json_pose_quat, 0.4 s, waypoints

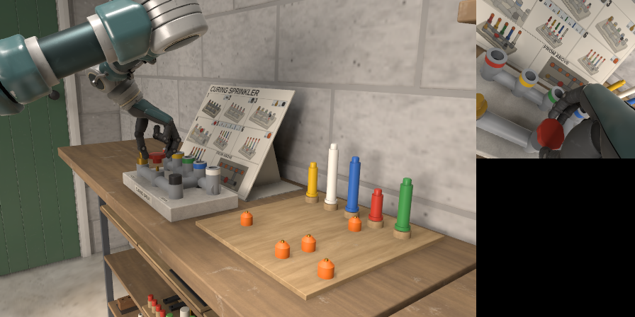R 394 -488 117, 0 0 -100, 16 -99 0, 38, tips 15 20 124, 24 73 125, 6 73 125, -11 43 56, -22 42 51. Base. Camera -563 -398 322, 93 -29 -23, -30 -95 0
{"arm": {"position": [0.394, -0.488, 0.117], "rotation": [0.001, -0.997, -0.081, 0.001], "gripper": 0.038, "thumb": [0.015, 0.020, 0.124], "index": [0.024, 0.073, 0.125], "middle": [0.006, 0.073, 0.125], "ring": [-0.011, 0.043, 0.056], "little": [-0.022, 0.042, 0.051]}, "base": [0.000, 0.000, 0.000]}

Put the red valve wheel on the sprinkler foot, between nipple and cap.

{"arm": {"position": [0.392, -0.487, 0.113], "gripper": 0.023, "thumb": [0.015, 0.031, 0.122], "index": [0.023, 0.067, 0.124], "middle": [0.006, 0.068, 0.123], "ring": [-0.011, 0.043, 0.055], "little": [-0.022, 0.042, 0.050]}}
